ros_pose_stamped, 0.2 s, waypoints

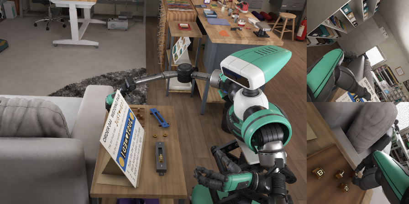R 747 -340 30, 5 -21 -98, 97 22 0, 3, tips 15 33 125, 16 58 126, 6 44 73, -10 40 65, -21 39 59. L 401 446 377, 65 -75 11, -76 -65 1, 96, tips 15 12 123, 21 -106 124, 4 -106 125, -13 -107 122, -28 -104 102. Base. Camera 678 1100 1029, -10 -84 -54, -99 9 6
right_pose: {position: {x: 0.7465, y: -0.3396, z: 0.0301}, orientation: {x: 0.619, y: 0.778, z: -0.067, w: 0.083}}
right_gripper: {position: 0.0031}
right_thumb: {thumb_x: 0.0151, thumb_y: 0.0327, thumb_z: 0.1248}
right_index: {index_x: 0.0160, index_y: 0.0581, index_z: 0.1259}
right_middle: {middle_x: 0.0065, middle_y: 0.0435, middle_z: 0.0727}
right_ring: {ring_x: -0.0100, ring_y: 0.0400, ring_z: 0.0646}
right_little: {little_x: -0.0211, little_y: 0.0394, little_z: 0.0585}
left_pose: {position: {x: 0.4009, y: 0.4457, z: 0.3771}, orientation: {x: 0.608, y: -0.274, z: 0.676, w: 0.314}}
left_gripper: {position: 0.0960}
left_thumb: {thumb_x: 0.0151, thumb_y: 0.0120, thumb_z: 0.1231}
left_index: {index_x: 0.0211, index_y: -0.1056, index_z: 0.1242}
left_middle: {middle_x: 0.0040, middle_y: -0.1062, middle_z: 0.1253}
left_ring: {ring_x: -0.0126, ring_y: -0.1069, ring_z: 0.1215}
left_little: {little_x: -0.0281, little_y: -0.1044, little_z: 0.1022}
base: {forward: 0.0000, left: 0.0000, turn_left: 0.000}

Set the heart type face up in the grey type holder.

right_pose: {position: {x: 0.7467, y: -0.3395, z: 0.0357}, orientation: {x: 0.619, y: 0.778, z: -0.067, w: 0.083}}
right_gripper: {position: 0.0000}
right_thumb: {thumb_x: 0.0158, thumb_y: 0.0394, thumb_z: 0.1229}
right_index: {index_x: 0.0167, index_y: 0.0514, index_z: 0.1240}
right_middle: {middle_x: 0.0065, middle_y: 0.0435, middle_z: 0.0697}
right_ring: {ring_x: -0.0099, ring_y: 0.0400, ring_z: 0.0617}
right_little: {little_x: -0.0209, little_y: 0.0393, little_z: 0.0566}
left_pose: {position: {x: 0.4008, y: 0.4457, z: 0.3772}, orientation: {x: 0.608, y: -0.274, z: 0.676, w: 0.315}}
